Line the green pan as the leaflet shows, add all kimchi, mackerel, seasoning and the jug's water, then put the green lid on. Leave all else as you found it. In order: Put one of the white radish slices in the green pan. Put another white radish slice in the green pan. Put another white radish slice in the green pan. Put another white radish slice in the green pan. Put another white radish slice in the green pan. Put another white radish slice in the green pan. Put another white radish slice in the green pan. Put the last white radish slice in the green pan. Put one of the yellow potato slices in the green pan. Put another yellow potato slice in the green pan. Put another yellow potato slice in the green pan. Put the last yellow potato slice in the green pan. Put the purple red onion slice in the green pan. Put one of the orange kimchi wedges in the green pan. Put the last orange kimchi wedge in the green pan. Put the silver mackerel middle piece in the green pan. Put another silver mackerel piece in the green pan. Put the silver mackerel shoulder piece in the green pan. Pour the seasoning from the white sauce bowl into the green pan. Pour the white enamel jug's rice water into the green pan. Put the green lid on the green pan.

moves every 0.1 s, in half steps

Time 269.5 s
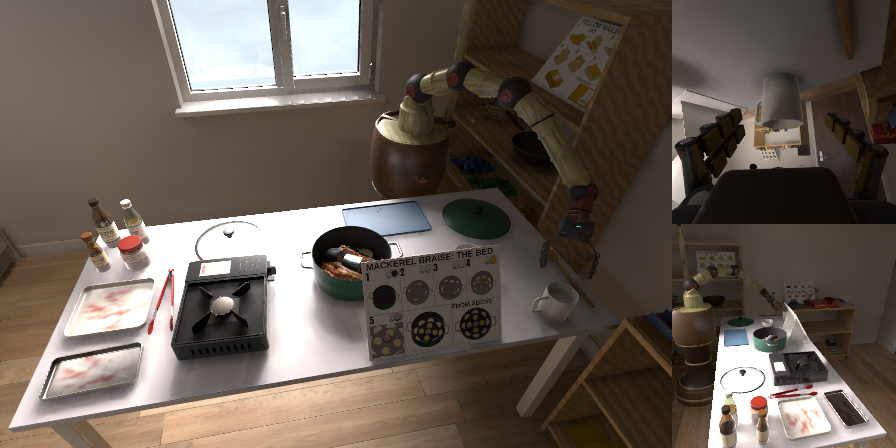C539 R689725460468563430591500458121e659620578

hold
hold
R497496504
hold
hold
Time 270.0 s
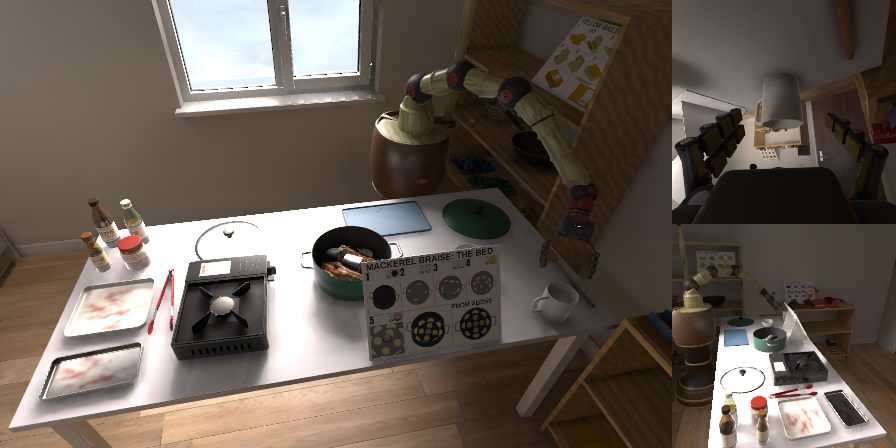C539 R689725460468563430591500458121e659620578

hold
hold
hold
hold
hold
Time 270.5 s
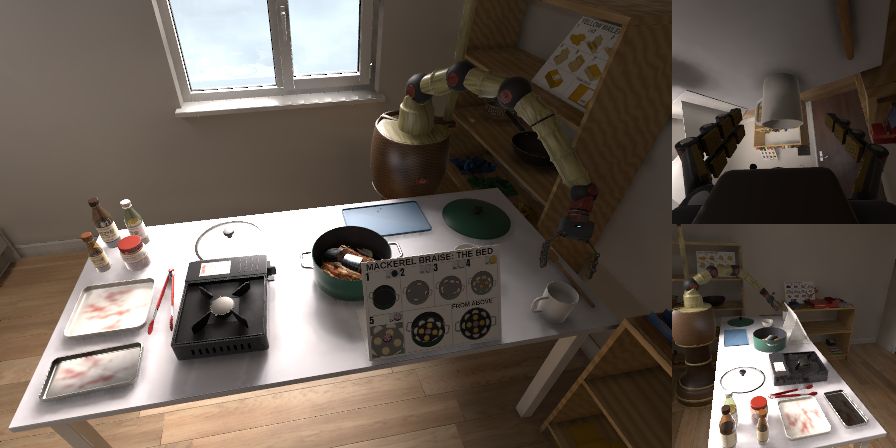C539 R689725460468563430591500458121e659620578

hold
hold
hold
hold
hold
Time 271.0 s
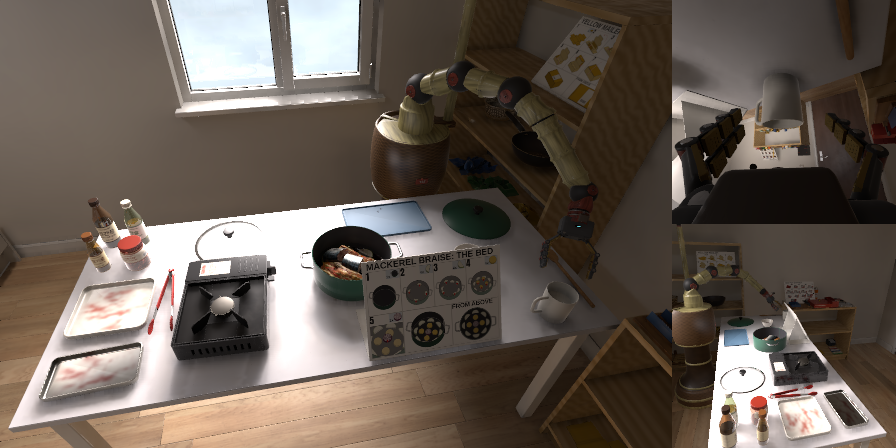C539 R689725460468563430591500458121e659620578

hold
hold
hold
hold
hold
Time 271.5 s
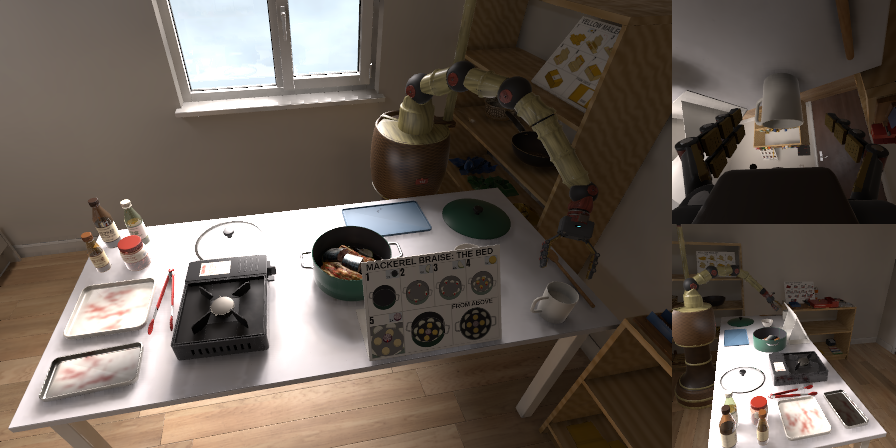C539 R689725460468563430591500458121e659620578

hold
hold
hold
hold
hold
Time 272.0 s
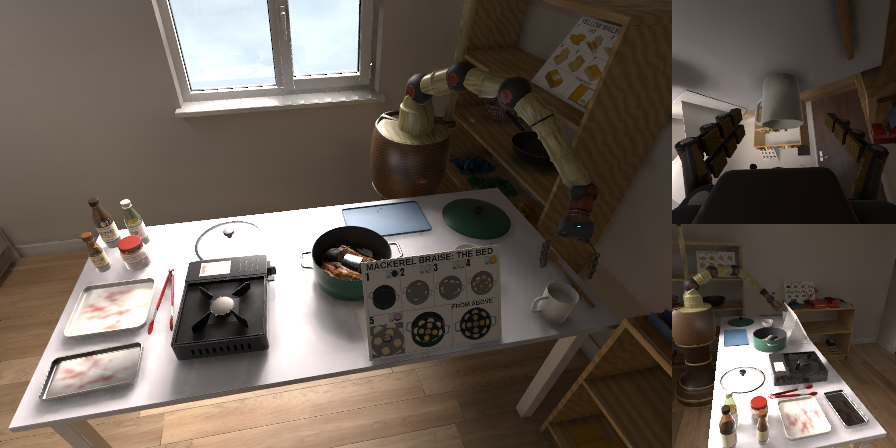C539 R689725460468563430591500458121e659620578

hold
hold
hold
hold
hold
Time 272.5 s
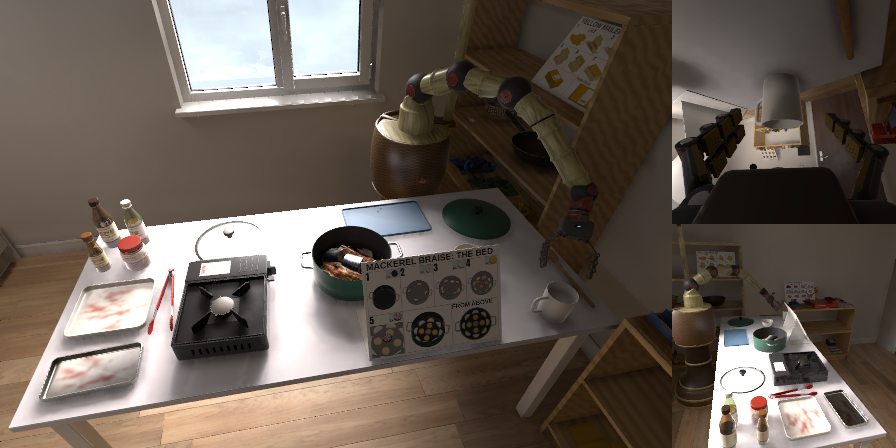C539 R689725460468563430591500458121e659620578

hold
hold
hold
hold
hold
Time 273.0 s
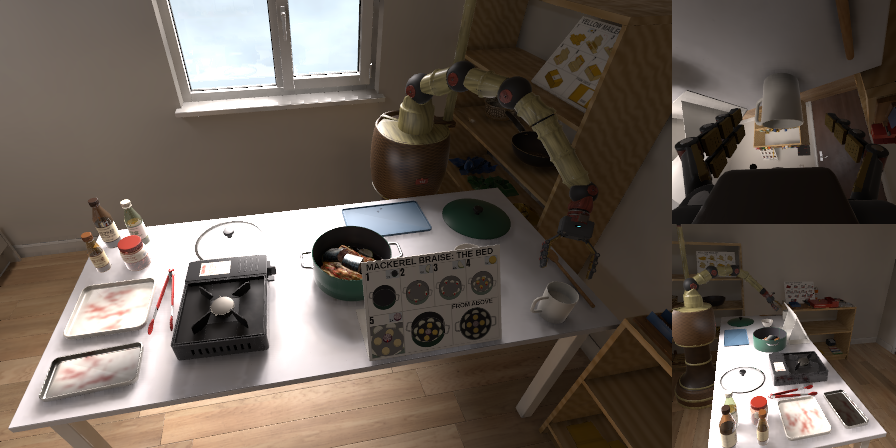C539 R689725460468563430591500458121e659620578

hold
hold
hold
hold
hold
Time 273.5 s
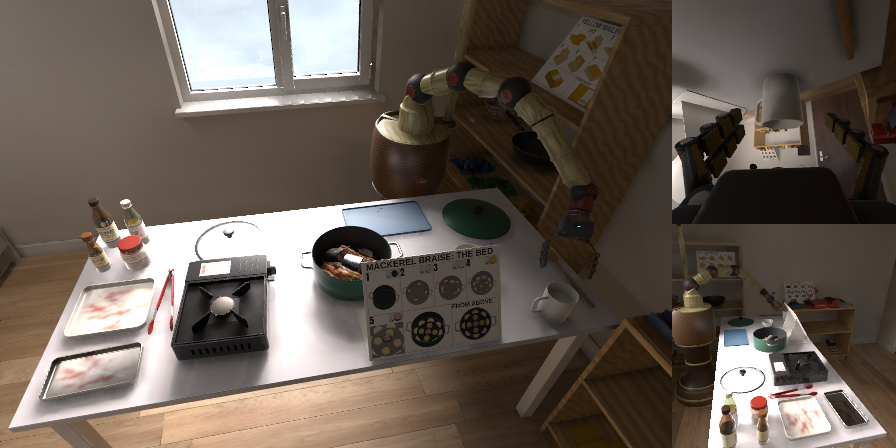C539 R689725460468563430591500458121e659620578

hold
hold
hold
hold
hold
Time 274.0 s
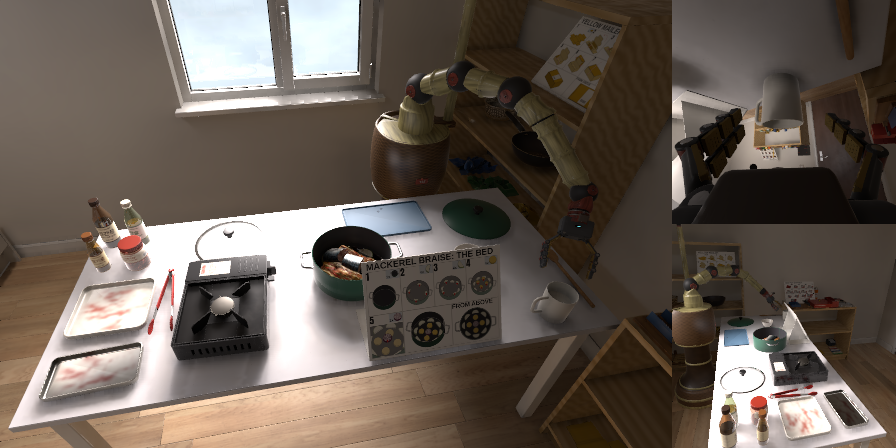C539 R689725460468563430591500458121e659620578

hold
hold
hold
hold
hold
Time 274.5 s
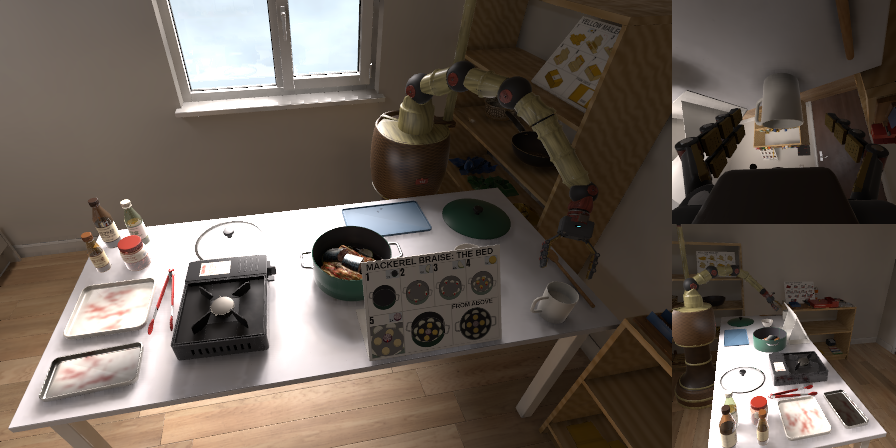C539 R689725460468563430591500458121e659620578

hold
hold
hold
hold
hold
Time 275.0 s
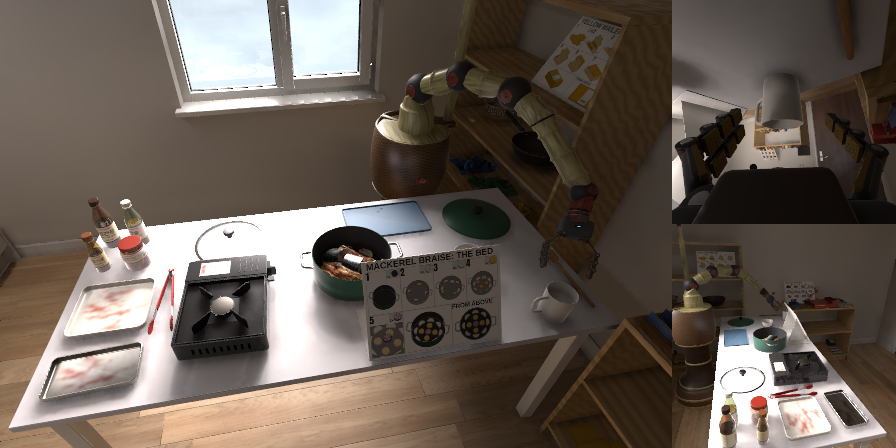C539 R689725460468563430591500458121e659620578

hold
hold
hold
hold
hold
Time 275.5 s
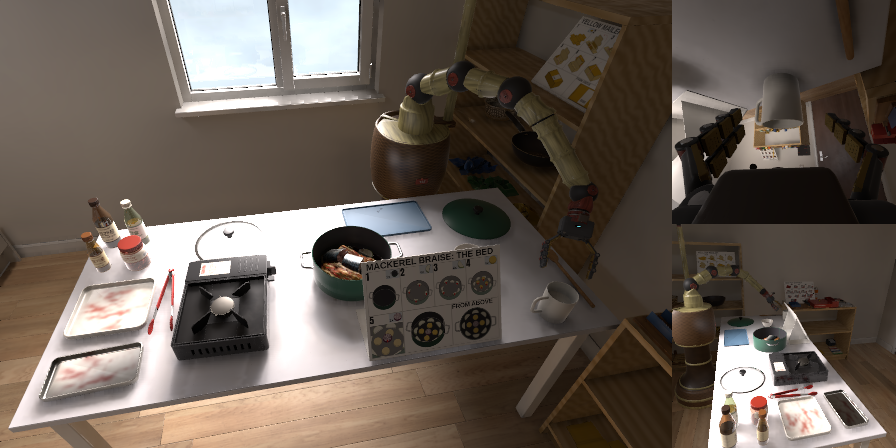C539 R689725460468563430591500458121e659620578

hold
hold
hold
hold
hold
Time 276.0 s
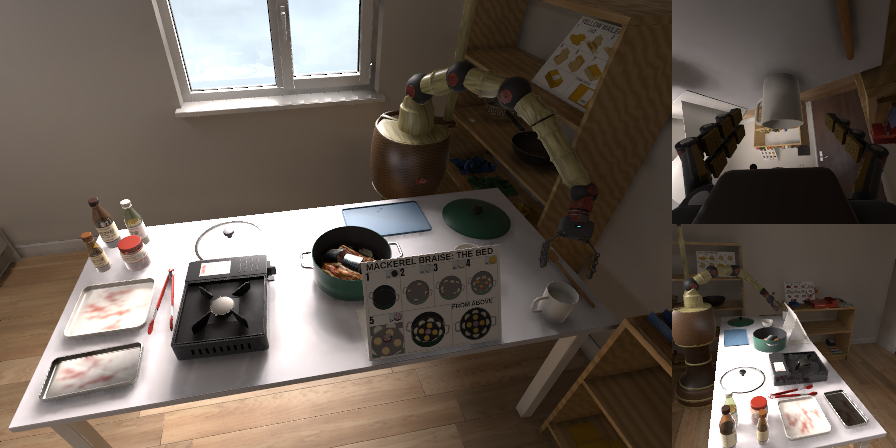C539 R689725460468563430591500458121e659620578

hold
hold
hold
hold
hold
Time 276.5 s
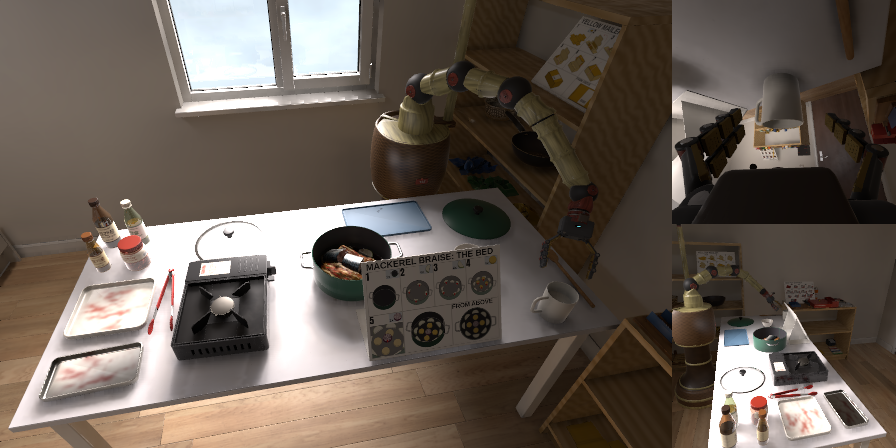C539 R689725460468563430591500458121e659620578

hold
hold
hold
hold
hold
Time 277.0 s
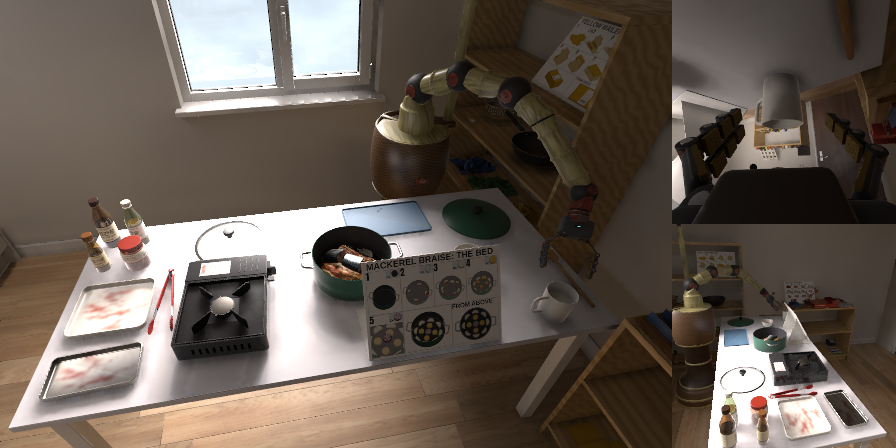C539 R689725460468563430591500458121e659620578

hold
hold
hold
hold
hold
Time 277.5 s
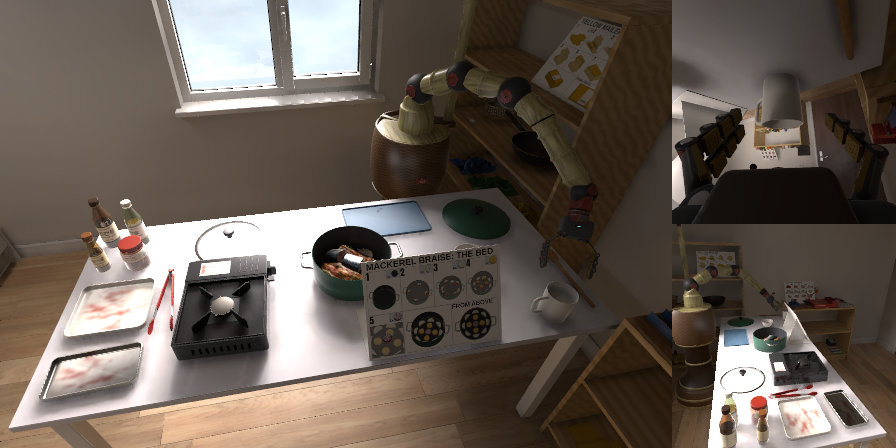C539 R689725460468563430591500458121e659620578

hold
hold
hold
hold
hold
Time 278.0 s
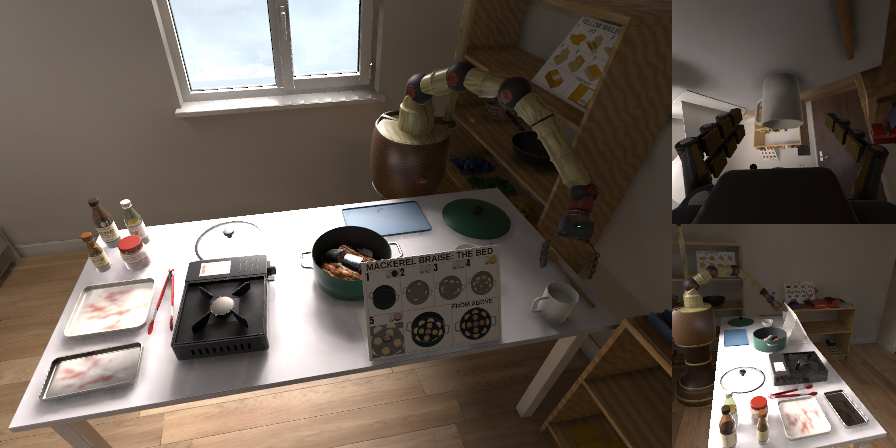C539 R689725460468563430591500458121e659620578

hold
hold
hold
hold
hold
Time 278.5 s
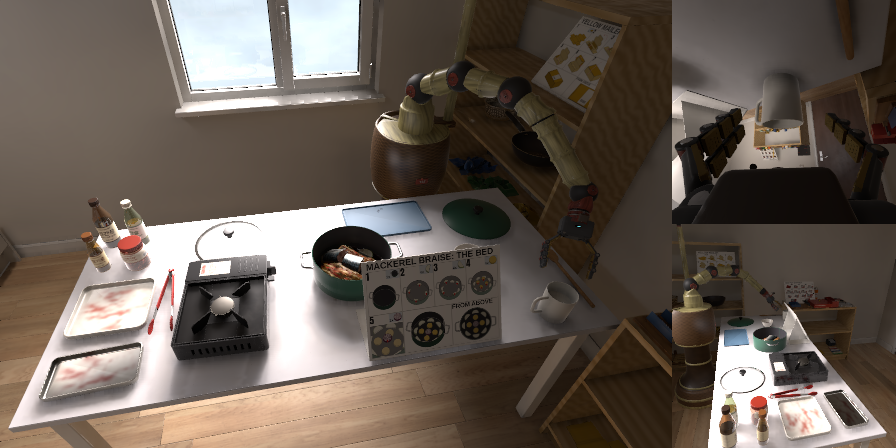C539 R689725460468563430591500458121e659620578

hold
hold
hold
hold
hold
